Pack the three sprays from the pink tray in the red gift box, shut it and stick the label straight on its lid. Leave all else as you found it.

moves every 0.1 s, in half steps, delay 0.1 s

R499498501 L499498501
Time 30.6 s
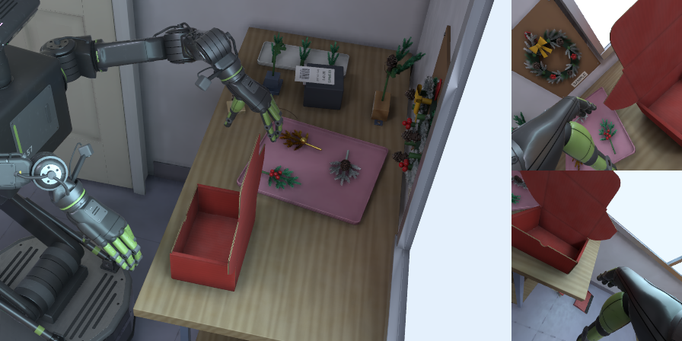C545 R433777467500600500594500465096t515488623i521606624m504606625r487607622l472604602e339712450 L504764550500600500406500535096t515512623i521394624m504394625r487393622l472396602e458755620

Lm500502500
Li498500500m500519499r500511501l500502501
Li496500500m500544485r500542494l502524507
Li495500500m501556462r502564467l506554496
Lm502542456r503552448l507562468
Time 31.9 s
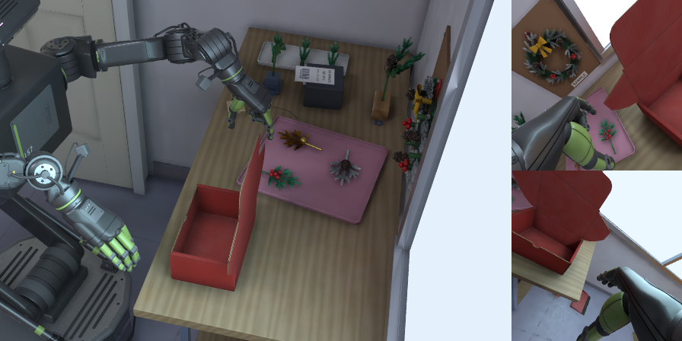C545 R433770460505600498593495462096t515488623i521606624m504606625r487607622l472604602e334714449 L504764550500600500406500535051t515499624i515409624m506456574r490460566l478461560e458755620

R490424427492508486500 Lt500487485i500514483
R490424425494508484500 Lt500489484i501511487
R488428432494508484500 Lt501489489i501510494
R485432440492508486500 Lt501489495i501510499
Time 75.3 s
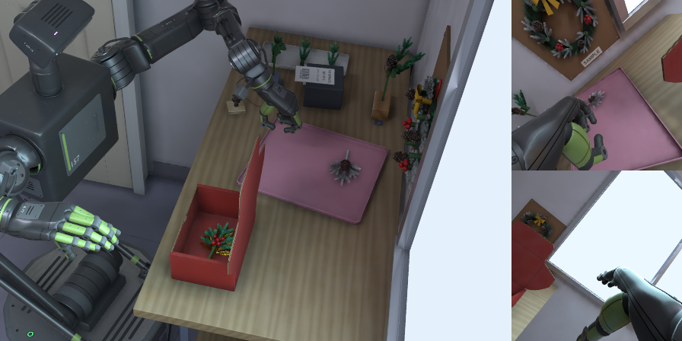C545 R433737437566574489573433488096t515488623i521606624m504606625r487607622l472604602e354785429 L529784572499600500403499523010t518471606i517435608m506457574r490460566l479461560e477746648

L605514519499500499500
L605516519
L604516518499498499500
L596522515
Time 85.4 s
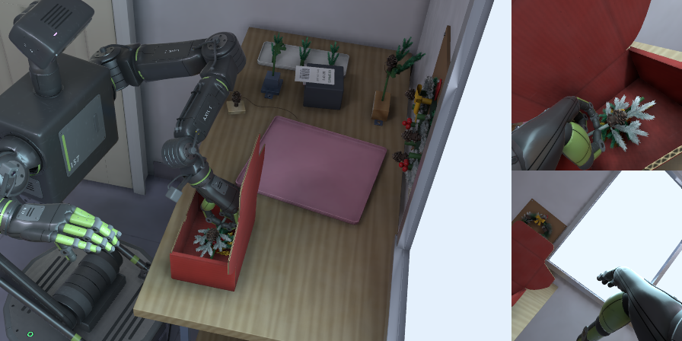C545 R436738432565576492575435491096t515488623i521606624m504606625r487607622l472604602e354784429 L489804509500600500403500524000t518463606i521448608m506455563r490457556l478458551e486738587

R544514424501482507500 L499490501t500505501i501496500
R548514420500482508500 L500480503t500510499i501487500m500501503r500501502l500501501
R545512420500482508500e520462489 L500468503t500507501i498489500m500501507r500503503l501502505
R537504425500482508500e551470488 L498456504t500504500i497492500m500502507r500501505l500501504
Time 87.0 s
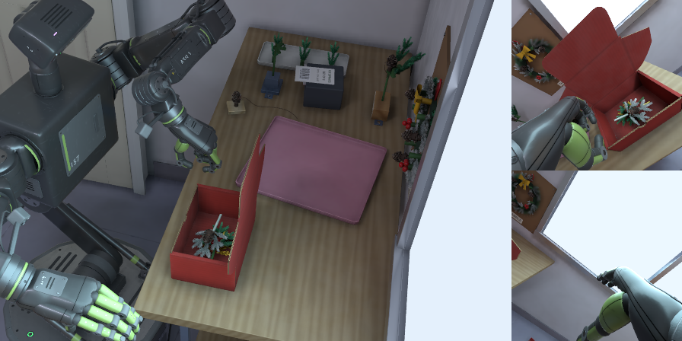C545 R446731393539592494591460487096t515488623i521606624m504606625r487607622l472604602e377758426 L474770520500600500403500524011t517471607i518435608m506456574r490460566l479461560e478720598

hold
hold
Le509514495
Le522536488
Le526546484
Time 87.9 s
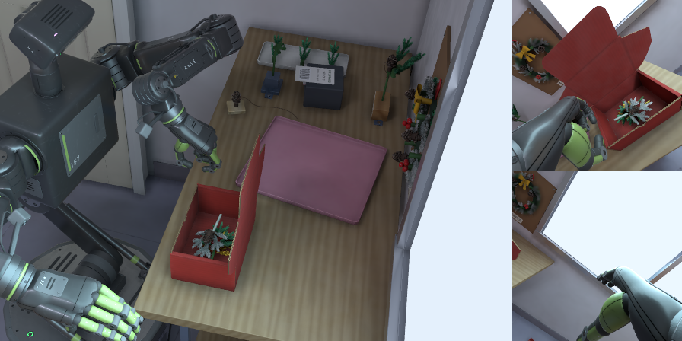C545 R446731393539592494591460487096t515488623i521606624m504606625r487607622l472604602e377758426 L474770520500600500403500524011t517471607i518435608m506456574r490460566l479461560e484731594

hold
hold
hold
B497499503
B488495511
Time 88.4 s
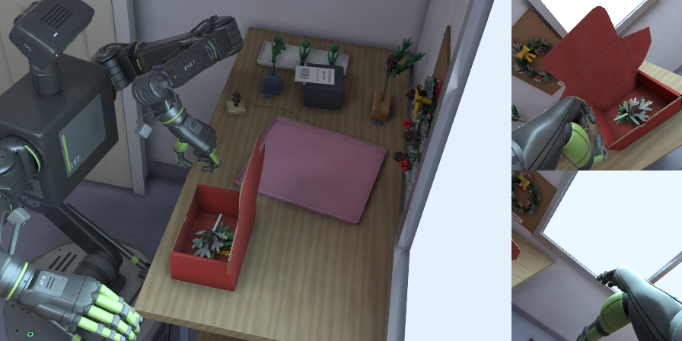C545 R446731393539592494591460487096t515488623i521606624m504606625r487607622l472604602e377758426 L474770520500600500403500524011t517471607i518435608m506456574r490460566l479461560e484730595

B476489522
B465484532
B456480540
B449476547
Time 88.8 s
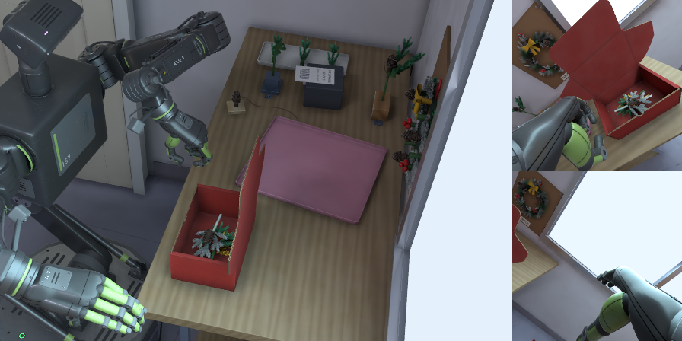C545 R446730399540592497592460494096t515488623i521606624m504606625r487607622l472604602e373758425 L464770527500600500401500517011t517471607i518435608m506456574r490460566l479461560e464730603

B446474550
B446474551
B449475549
B453478544
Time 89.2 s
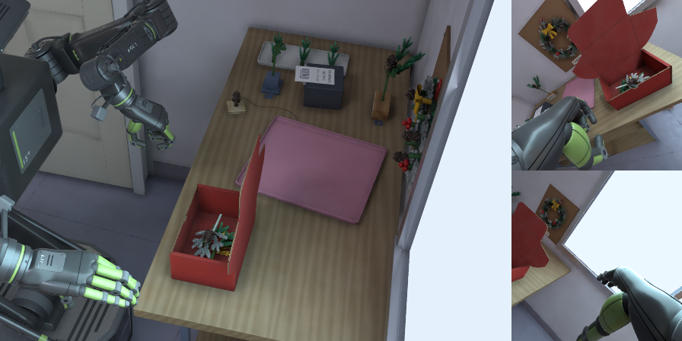C545 R442730410540592504591460510096t515488623i521606624m504606625r487607622l472604602e368758424 L438770539500600500400500499011t517471607i518435608m506456574r490460566l479461560e430730614

B461482536
B471487527
B483492516
hold
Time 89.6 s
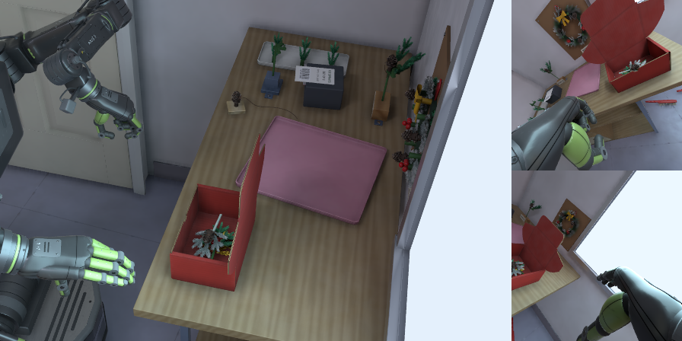C545 R440730415539592508590460518096t515488623i521606624m504606625r487607622l472604602e365758423 L425770544500600500400501491011t517471607i518435608m506456574r490460566l479461560e410731618

hold
hold
hold
hold
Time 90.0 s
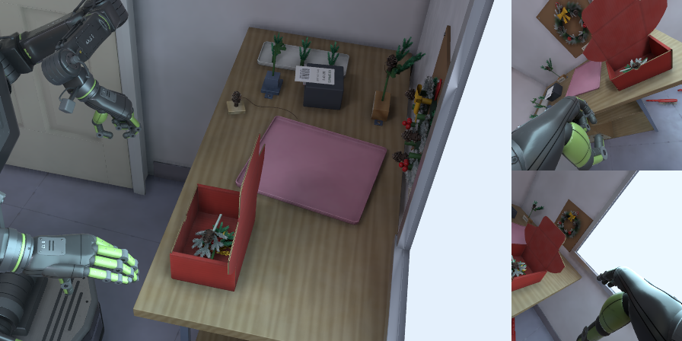C545 R442731416539592508590461518096t515488623i521606624m504606625r487607622l472604602e365758423 L426770544500600500400500491011t517471607i518435608m506456574r490460566l479461560e410731618

hold
hold
hold
hold
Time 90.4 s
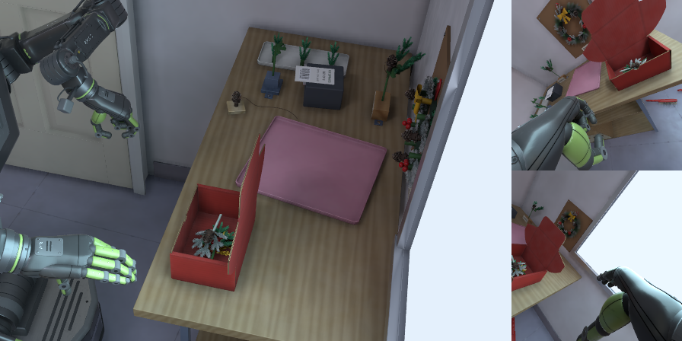C545 R441730415539592508590460518096t515488623i521606624m504606625r487607622l472604602e365758423 L425770544500600500400500491011t517471607i518435608m506456574r490460566l479461560e410730617

R497496503 Lt500501502i499498503m500500502
Lt501509510i499488512m499498516
Lt502521517i502473517m498485537
Lt501534514i503466512m499453547
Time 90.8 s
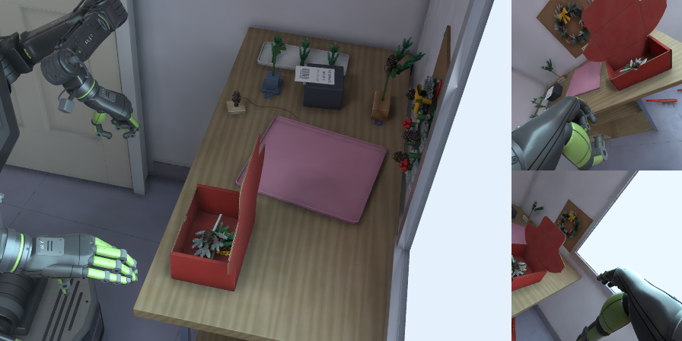C545 R441730415539592508590460518096t515488623i521606624m504606625r487607622l472604602e365758423 L425770544500600500400500491019t518476613i516427617m506457583r490460566l479461560e410730618

Lt498532506i506476504m501441534
Li505490500m502457514
Lt497509498i504495499m502476501
Lt498503499
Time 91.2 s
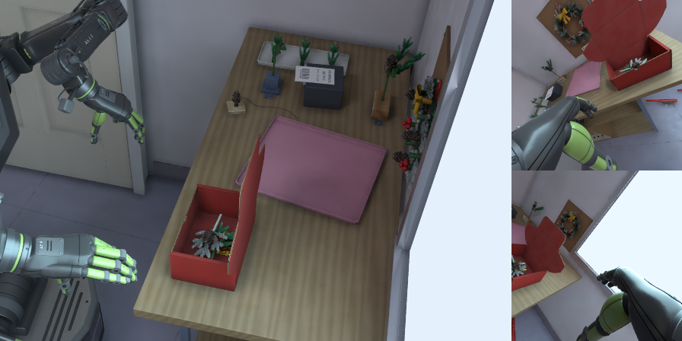C545 R441730415539592508590460518096t515488623i521606624m504606625r487607622l472604602e365758423 L425770544500600500400500491096t517511623i523397625m506400625r490460566l479461560e410730617

Lt499501500m500495500
hold
hold
hold
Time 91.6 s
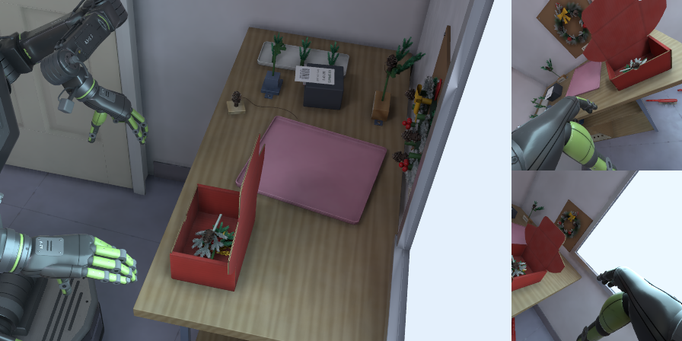C545 R441730415539592508590460518096t515488623i521606624m504606625r487607622l472604602e365758423 L425770544500600500400500491096t515512623i524395624m506394625r490460566l479461560e410730617

hold
Ri501500500m501500500r500484501l500495502
Ri502500500r500456492l502471507
Rm502500500r502438465l506442491
Ri502500500r503451448l507441464
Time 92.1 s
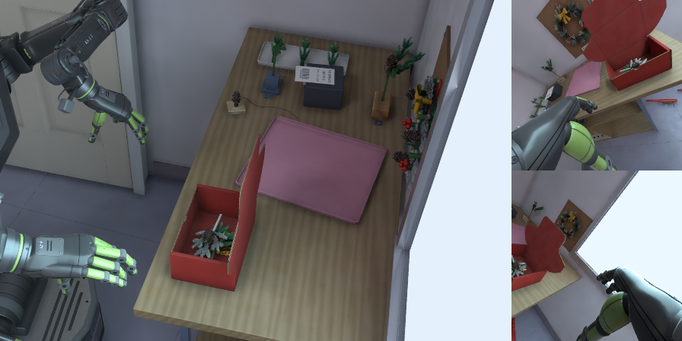C545 R441730415539592508590460518096t515488623i523605624m505606625r488562613l474573608e365758423 L425770544500600500400500491096t515512623i524395624m506394625r490460566l479461560e410730617

Rr503477457l505466455
Rr501496479l501493467
Rl500501486
R498498504t500503501i500496501m500496500r500501495l500500494 L499498501t500497501i500504501m500504500
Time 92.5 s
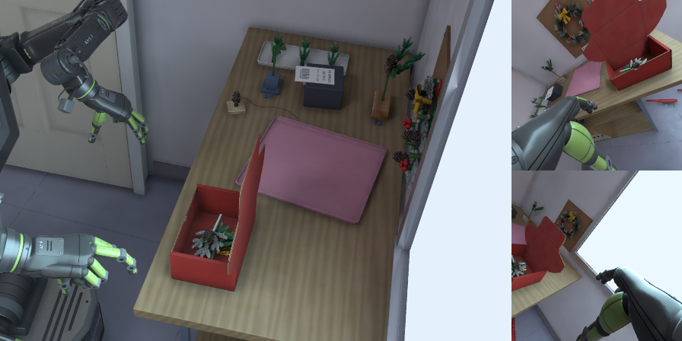C545 R441730415539592508590460518096t515488623i524605624m506606625r490540570l478540562e365758423 L425770544500600500400500491096t515512623i524395624m506394625r490460566l479461560e410730617

R506496521501500499500t500512501i500485501m500488500r500501496 L519494496494502500500t500488501i500515501m500512500e494490505
R517496544506502497500m500488500 L546490490490506501500i500515501m500512500e493490510
R527496570507504496500t500513500i500489500m500488500 L573484484486508499500t500487500i500511500m500512500e501506510
R534496586507504496500t500511500i500489500m500488500 L590484476480510499500t500489500i500511500m500512500e511524503
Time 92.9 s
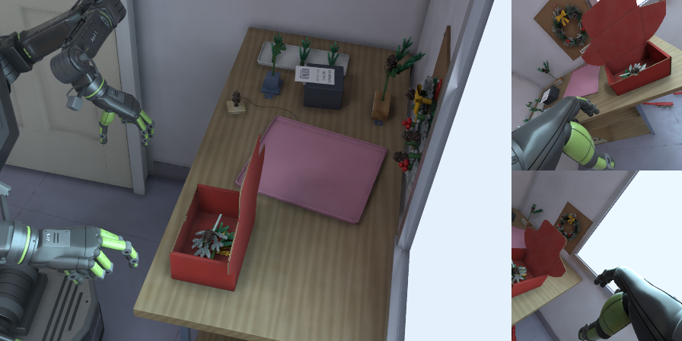C545 R444730424541591510590458515076t515500624i524590625m506594625r490540566l478539559e367760423 L435768541499600494400499495077t515500624i524410626m506406625r490460566l479461560e410730619

R536494592509504495500t500513500i500488500m500488500 L596490471479510501500t500487500i500511500m500512500e516532496
R538494593512504495500t500514500i500489500m500488500 L595496464480510499500t500486500i500511500m500512500e518534484
R536496592512504495500t500512500i500488500m500488500 L588506454479512498500t500488500i500512500m500512500e519536474
R536494592509504495500t500510500i500489500m500488500 L583514445479512498500t500490500i500511500m500512500
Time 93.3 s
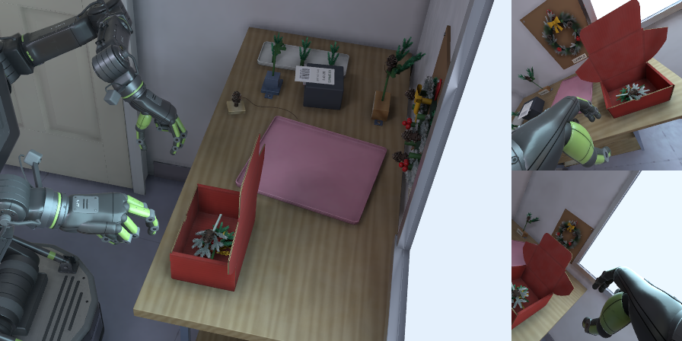C545 R454730447545588516588454508043t515517624i524574626m506577625r490540566l478539559e373763427 L458768530497597477400498504043t515483624i524426626m506423625r490460566l479461560e413737616

R535494593509504495500t500509500i500494500m500495500 L579522443477510499500t500491500i500506500m500505500
R536494595510504493500t500502500i500497500m500495500 L571530445477510499500t500498500i500504500m500505500
R536496595510506496500t500503500m500497500 L550542462480510499500t500497500m500503500
R535496593510506496500t500504499i500496499m500496499 L522548482485508498500i500503499m500502499
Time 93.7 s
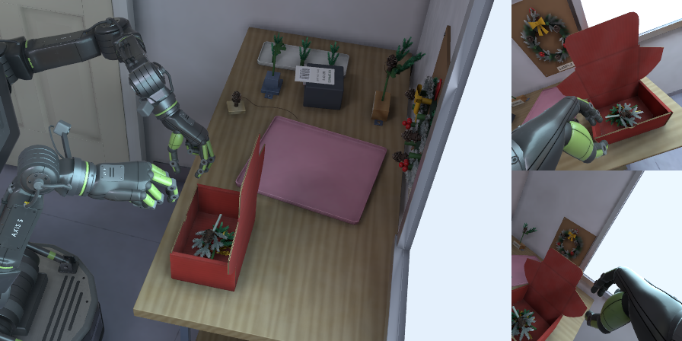C545 R463729467548585520587451501032t515523624i524569626m506570625r490540566l478539559e383764434 L472776519494593464401499512032t515477624i524431626m506430625r490460566l479461560e417747609

R535494593510504493500t500502500i500499500m500498500 L504534496490504498500i500500499m500502500
R536494592510504493500t500506499i499496499m500496499 Lt500497500i500501500m500502500
R541494582509504495500t500500501i500501500m501500500 L497498500499500499500t500499500i500499501m500501501
R548494573509504495500t500499500m500501500
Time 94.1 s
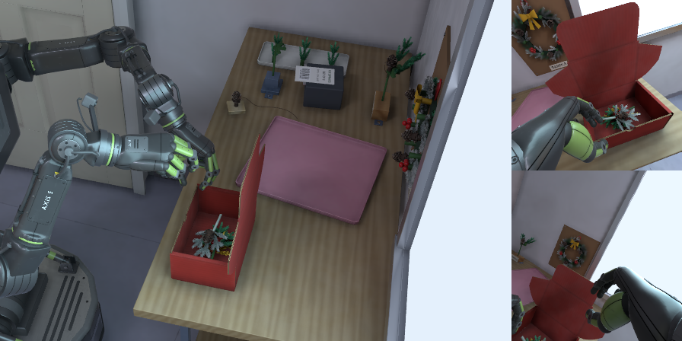C545 R473728486552582525585447494026t515526624i523567625m506568625r490540566l478539559e392764443 L472779519495592461401500514029t515475624i524432626m506431626r490460566l479461560e418751610

R560494556509504495500
R571494541510504493500t500499500
R581494523510506493500
R587492509509506495500
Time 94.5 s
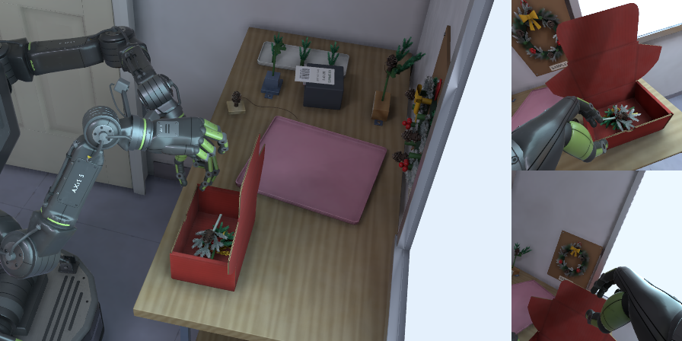C545 R487727493556578529583445488029t515525624i524568625m506569625r490540566l478539559e400762454 L472779519495592461401500514029t515475624i524431626m506431626r490460566l479461560e418751610

R579492500507504496500
R564494498507504496500
R537494499
R511496500
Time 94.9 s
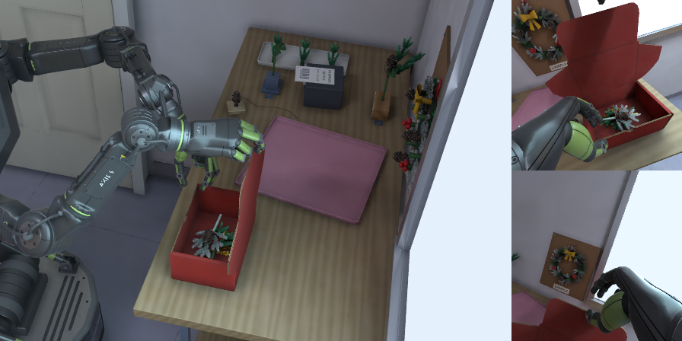C545 R502726494558575531581444484028t515525624i524568625m506569625r490540566l478539559e404758462 L472779519495592461401500514029t515475624i524431626m506431626r490460566l479461560e418751610

hold
R497498500
hold
R496506498500500497500 L499506501
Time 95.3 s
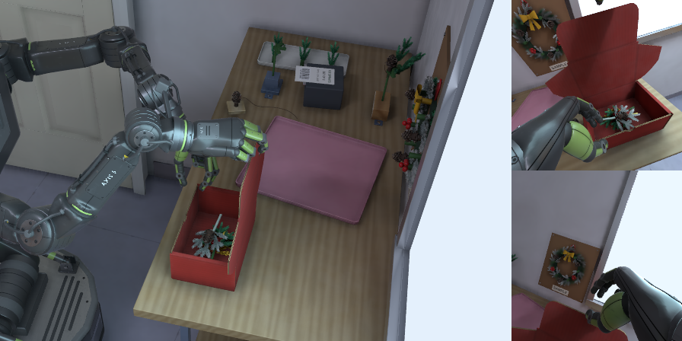C545 R502726493558575531581444483028t515525624i524568625m506569625r490540566l478539559e404758462 L472779519495592461401500514029t515475624i524431626m506431626r490460566l479461560e418751610

R496518496t500504500i500497500m500497500e492520483 L497516503t500496500i500505500m500505500
R496532496t500505500i500496500m500496500 L497524503t500495500i500507500m500506500
R496538496t500505500i500496500m500496500 L497530503t500495500m500506500e500510508
R497538500t500505500i500496500m500496500 L498532504t500498500i500502499m500502499
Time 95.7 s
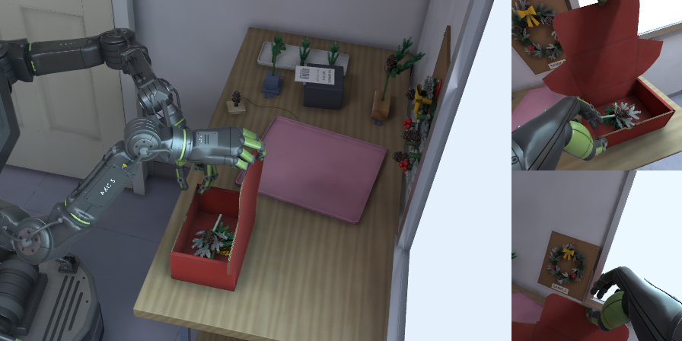C545 R502733492559574531581443483021t515529624i524565625m506565625r490540566l478539559e402764459 L472785519495592461401500514019t515471624i524437626m506437626r490460566l479461560e418753611

R499530501t500504500i500496500m500496500 L498530504t500495499i500504499m500504499r500500499l500500499
R497516503t500504500i500496500m500496500 L497528503t500498500r500499500l500499500
Rt500504500i500496500m500496500 L497522503t500496500i500504500m500505500r500499500
Rt500504500i500495500m500496500 L499512501t500497500i500504500m500504500r500500501l500500501
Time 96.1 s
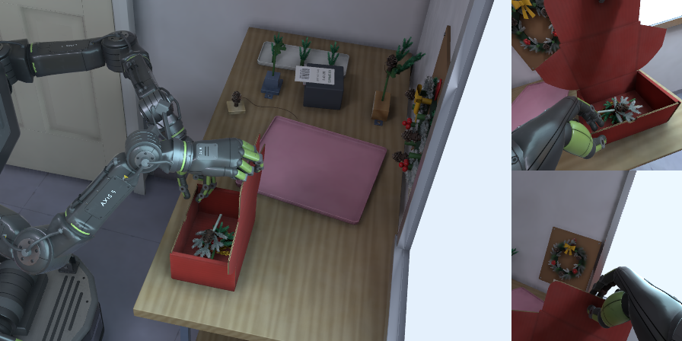C545 R502737492559574531581443483010t515535624i524560625m506560625r490540566l478539559e402767457 L472791519495592461401500514011t515467624i524441625m506441625r490459566l478461559e419756612

Rt500504500i500495500m500496500 Lt500496500i500504500m500504500
Rt500505500i500495500m500495500 Lt500496500i500505500m500505500
Rt499500500i499500500m500495500 Lt500496500i500504500m500505500
Rm500495500 Lt499496500i500505500m500505500
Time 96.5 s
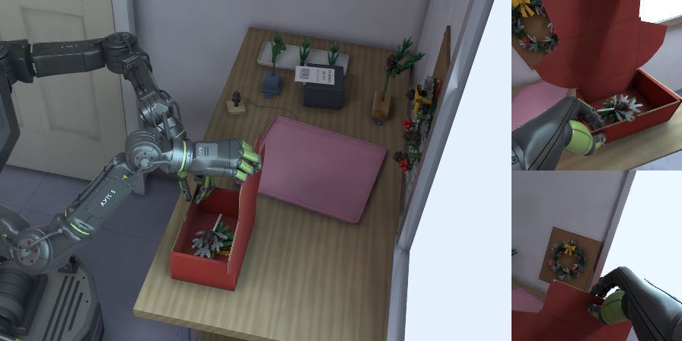C545 R502737492559575531581443483005t515536625i524558626m506554625r490540566l478539559e402767457 L472792519495592461401500514002t516463624i524447625m506446626r490460567l478461560e419757612

Rt500499499i500500499m500495500 Lt499496500m500499500
Rt501509498i500494499m500498499 Lt500494498i499502499m500503498r500500499l501500499
Rt502518494i499490497m500496496r500500497l501501498 L497498503t502486494i498505497m499507496r500500497l501500497
Rt502525490i497487495m499493494 Lt503479490i497509495m499512494
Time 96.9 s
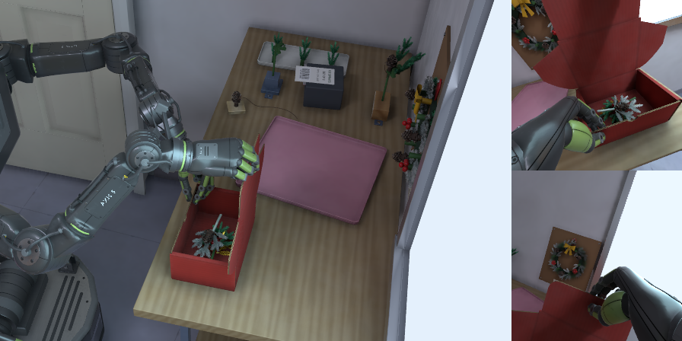C545 R502737492559575531581443483001t516538624i524556626m506552625r490540565l479539559e402767458 L472792519495592461401500514000t515461624i524447625m506446625r490460565l479461559e419757612

R494500503498500489500m499492495r500500497l501501497 Li497510495r500500497l501500497
R488504505495500474500t502521491r500500497 Lr500500497l501500497
R479514506493500466500i498487495r500500497l500500498 Li498510496r500500497
R471522507491500464500r500500497l500500498 Lr500500497l500500498
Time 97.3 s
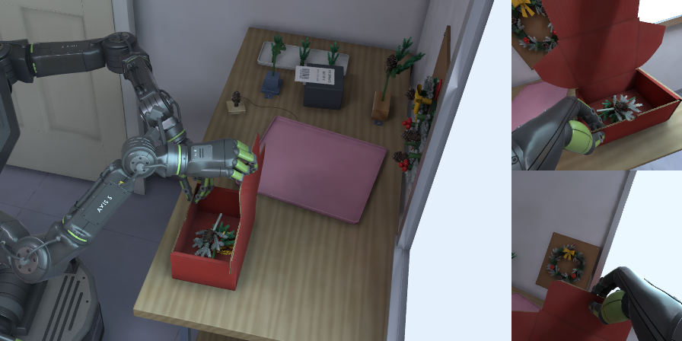C545 R500738493570565529570431485000t516540623i523557626m505553624r490540561l479540556e399775454 L472792519495592461401500514000t515460623i523448625m507447625r490460562l479461555e419757612

R466534507493500466500 Lr500500497l500500498
R467548509493500469500t500518493i497485494r500500497l500501498
R473558509494500473500t499515494m500490495l500501498 Lt502481492r500499497l500499498
R480568508494500479500t498511496i497485495m500490495
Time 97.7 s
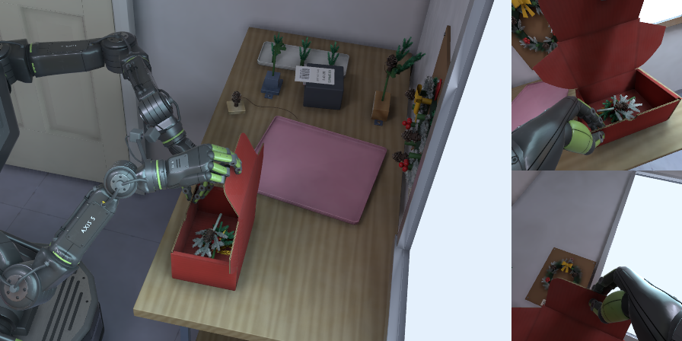C545 R492744494585547526550414489000t517544622i524557626m505555625r490540558l479541553e391792450 L472791519495592461401500513000t516460623i524448625m507447625r491460559l479461553e419757612

R484566506496500487500t500504498i499495498m500494497r500500501l500499500e466560496
R486556505t501501500i500503501m500499500l500499501
R490552504t502500499i500507501m500502500 Lr499499499l500499499
R497554503t502499499i501509501m500503500r500500501
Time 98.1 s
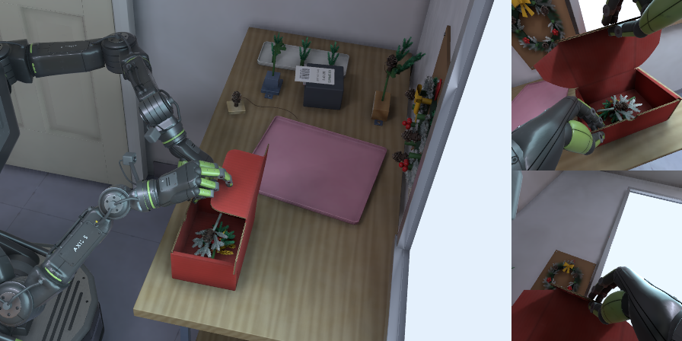C545 R489755495588541525544411491004t516539624i524558626m505560627r490540559l478540554e385802449 L472791519495592461401500514000t515460623i524448625m507447625r490459557l479460552e419757612

R503554503t500488499i500513500m500509498r500500502l500500502
R507552502t499485499i500509499m500507497r500500504l501499503 Lr500498499l500499499
R510544502t499485500m501504497r500500504l501498503
R508536500t499493501m501500498r500500504l501499503
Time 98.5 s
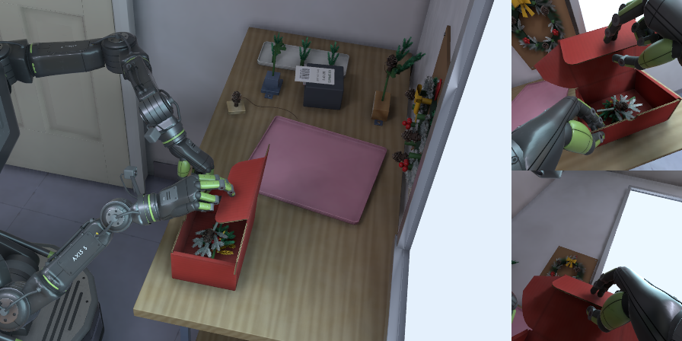C545 R490765495588541525544411491033t516523623i524569625m506574625r491540563l479539557e382808451 L472792519495592461401500514000t515460623i524448625m507447625r490457556l478458551e419757612

R493516504t499499501m501497499l500500502
R477494508m501495499 Lt502483494i498508497m499509496
R460468510t500502500m500494499r499500501l500500501 L499496501t501493498i499503499m499504498
R450450511m500494500l500500501 L500494503t500501500i500499500m500499500
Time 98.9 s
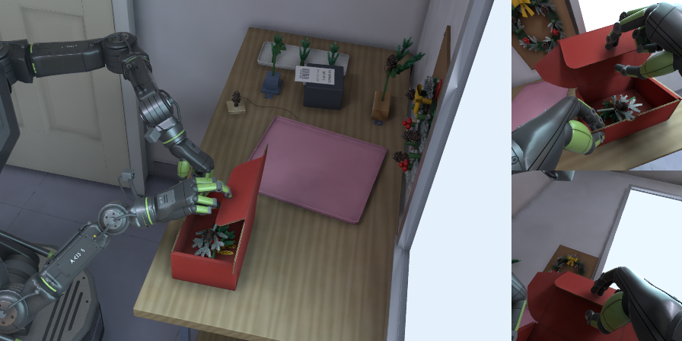C545 R485764496587542525545411490031t515524624i524569625m507572624r490540565l479539559e380809450 L472792519495592461401500514000t515461624i524448625m507448625r490457556l478458550e419757612

R444440514r500500501 L499480501t500502500i500497500m500497500
R444438514r500500501e505470479 L497464503499498499500t500504500i500495500m500495500
R459456494507500505500m500498500 L505454517493496498500t500514500i501485500m500484500r500502504l500501503
R478480471514502509500m500500501 L517450536487492498500t500513500i500486500m500486500r500501503
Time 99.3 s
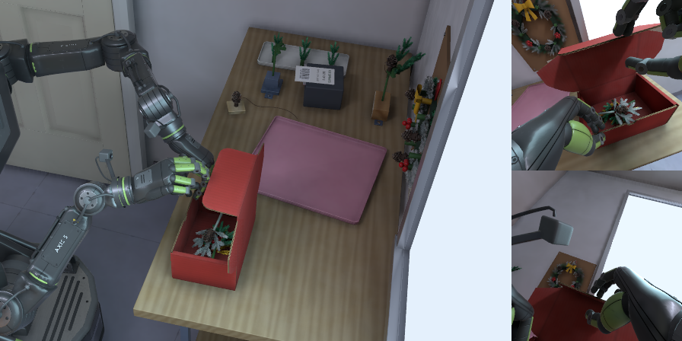C545 R475753496587543526547412488028t515524624i524569625m507567624r490540566l479539559e380804445 L472785521496591459401501512010t515467624i524442625m507441625r490457556l478458551e418755613

R488492451521502514500m500501501 L529456558479488498500t500509500r500502507l501502506
R485494437525502515500 L536462573470484497500t500502500m499497500r500500504l500501503e486512573
R486496432528502518500m500501500 L538468582468482497500r500500504e482514577
R487500430528502518500 L537468581469482496500r500500502l500500502
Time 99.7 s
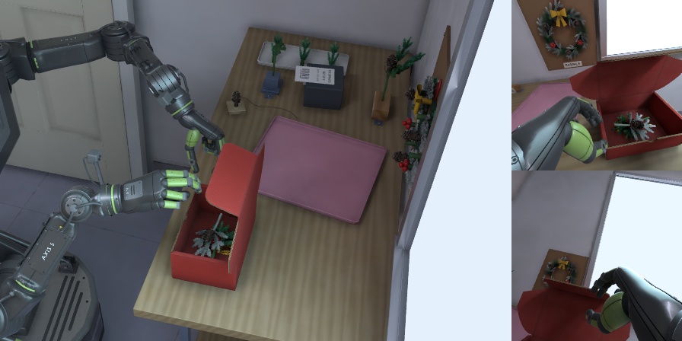C545 R471752482581548534558424470029t515525624i524569625m507568625r490540566l479539559e375802439 L482775537504580440400504498029t515475624i524432625m506431625r490459563l478460556e415756627

R491502429528502518500 L541470574470482497500r500500502
R495508430528502518500 L547472565469482499500r500500502
R500512429528504518500 L557476553468482497500r500500502l501500502
R504516431529504519500 L565480538469480496500r500501501
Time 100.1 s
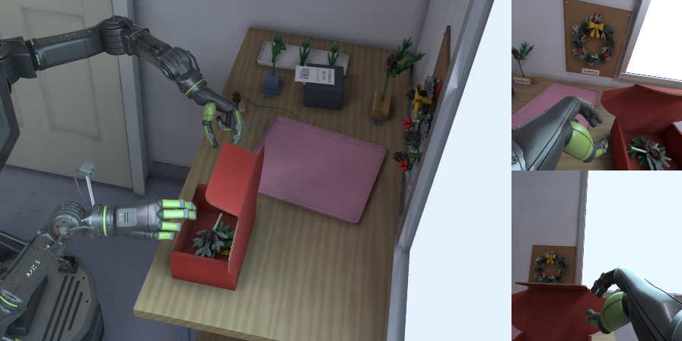C545 R471754468576550542565438456029t515525624i524569625m507569625r490540566l479539559e368799433 L492770548513565426401504486029t515475624i524432625m506431625r490459565l478460558e412762637

R507518431530502518500 L574482521469480496500r500501501
R508522432529502517500 L580484507469482496500l500501501
R514522435528504518500 L572490501473484498500e516510461
R519520441528504518500 L558492501479486498500
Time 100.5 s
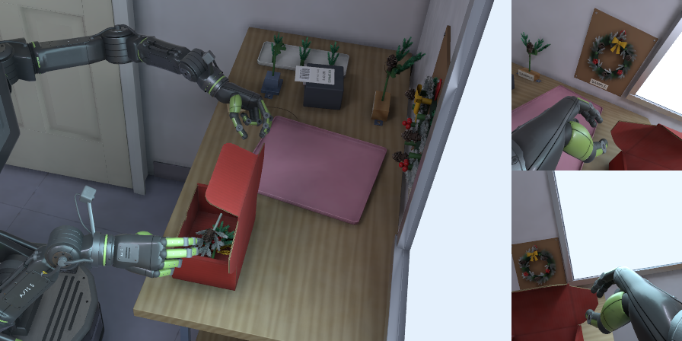C545 R474760452569549554572463442029t515525624i524569625m507569625r490540566l479539559e365797430 L511766550526545415404500471029t515475624i524432625m506431625r490460566l479461560e415765630

R527516450528502518500 L534492501487492498500
R540516460528502518500 L510496502496496498500
R552514468526504517500 L499498501499498499500
R560514477528504518500
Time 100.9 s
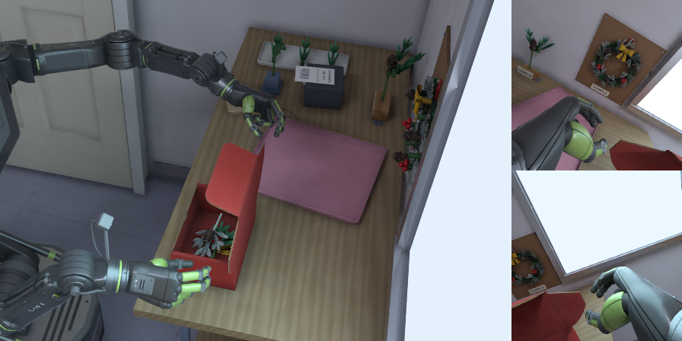C545 R483764443563545563575486435029t515525624i524569625m507569625r490540566l479539559e372794433 L514766550529542414405500468029t515475624i524432625m506431625r490460566l478461560e416766627

R556510484525502515500
R544506489519502512500
R524502494510502507500 L497496503
hold
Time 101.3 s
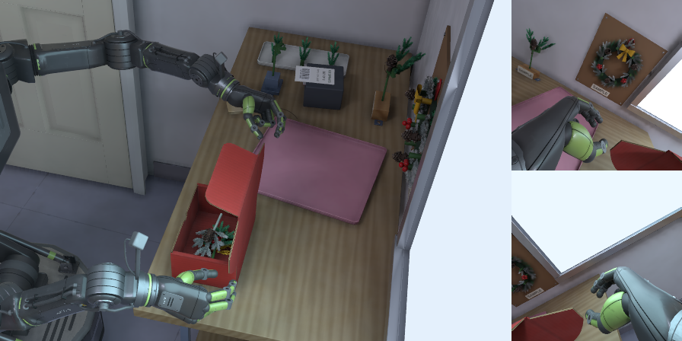C545 R492766441560542568575500434029t515525624i524569625m507569625r490540566l479539559e382789438 L514766550529542414405500468029t515475624i524432625m506431625r490460566l478461560e416766627

hold
hold
R499496514 L493498490
R500496527t500504500i500496500m500495500 L488500478t500496500i500503500m500505500
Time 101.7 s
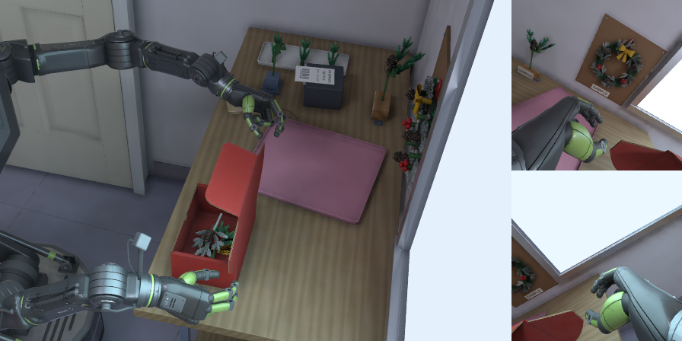C545 R492765442560542568575500434029t515525624i524569625m507569625r490540566l479539559e382789438 L514765549529542414405500468029t515475624i524432625m506431625r490460566l478461560e416766627

R503496538 L483500467
R504496545499502499500i500496500m500495500 L483500461501498501500t500496500i500503500m500505500
R507496548t500503500i500496500m500497500e507506510 L486498458t500496500i500503500m500504500
R508496547t500503500i500496500m500495500e510502510 L487496457i500503500m500505500
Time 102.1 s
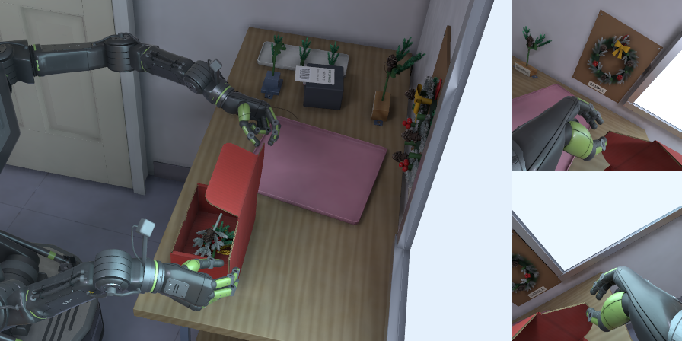C545 R493765451561542567574499433020t515529624i524565625m507563625r490540566l479539559e383791440 L511766541529543414405500467019t515470624i524435625m506437625r490460566l478461560e417766623

R507496540i500496500m500495500 L491498464t500497500i500504500m500505500
R505496531t499503500i500496500m500495500 L494498473t500497500i500504500m500505500
R501496518t499503500i500496500m500495500 L495496486t500496500i500504500m500505500
Rt500503500i500496500m500495500 Li500504500m500505500
